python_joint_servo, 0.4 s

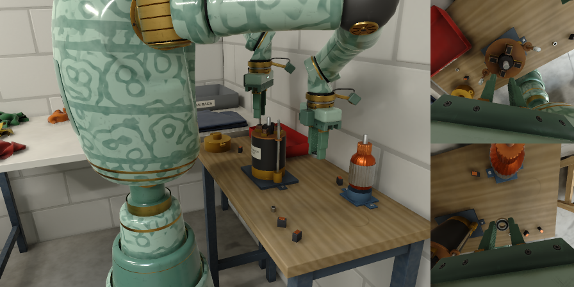R joints 100 40 -120 111 -118 75 -128, 415 -190 921, -1 -1 -100, -2 -100 1, 26. L joints 102 14 -110 112 115 -85 74, 355 19 983, -1 1 -100, -73 -68 0, 27. Torso joints 378. Base. Camera -77 -857 1243, 29 89 -34, 94 -33 -4
right.servo_j([1.739, 0.693, -2.101, 1.936, -2.057, 1.308, -2.229])
right.gripper.move(0.026)
left.servo_j([1.783, 0.246, -1.912, 1.958, 2.002, -1.479, 1.298])
left.gripper.move(0.027)
torso.move(0.378)
base.move(0.000, 0.000, 0.000)

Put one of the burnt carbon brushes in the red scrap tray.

right.servo_j([1.607, 0.785, -2.159, 1.774, -2.079, 1.147, -2.367])
right.gripper.move(0.000)
left.servo_j([1.709, 0.231, -1.944, 1.926, 1.907, -1.442, 1.293])
